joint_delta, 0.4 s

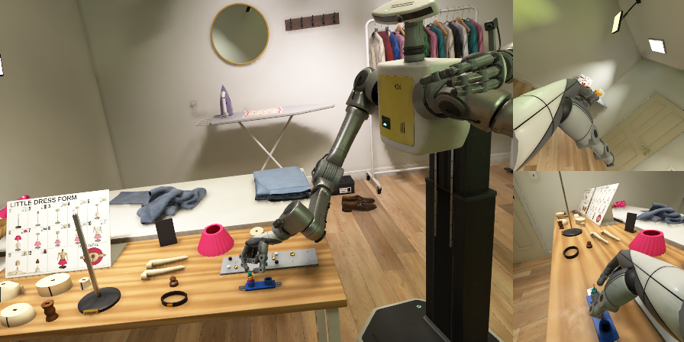R joints 36 -1 -59 66 -19 -75 135, 681 88 796, 44 37 -82, 64 -77 0, 8, tips 17 34 122, 18 68 124, 7 47 78, -11 43 71. L joints -35 56 92 140 -114 68 -69, 329 530 1379, 97 -19 -11, -20 -98 -9, 104, tips 9 10 133, 25 -112 135, 6 -113 135, -11 -113 131. Torso joints 784. Base. Camera 800 1211 1481, -15 -94 -30, -97 20 -13

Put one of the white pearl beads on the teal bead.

R421581499689479428461499t499500500i500500500m500500502r500500500 L500501501500500500500500 B500500500
